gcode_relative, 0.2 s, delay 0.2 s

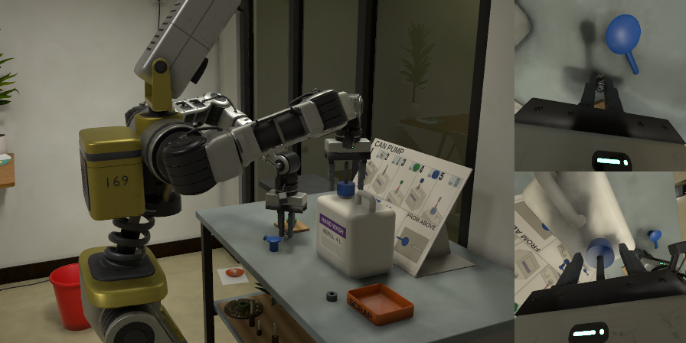R 528 24 203, -1 0 -100, -95 30 0, 66. L 432 185 27, 0 0 -100, -71 70 0, 16. Base. Camera -209 -1184 612, 36 90 -26, 93 -38 -1

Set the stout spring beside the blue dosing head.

T1 G91 G1 X0.1 Y-0.1 Z0.9 A0.0 B0.0 C0.0 S35.5
T2 G91 G1 X0.0 Y0.0 Z0.0 A0.0 B0.0 C0.0 S37.0
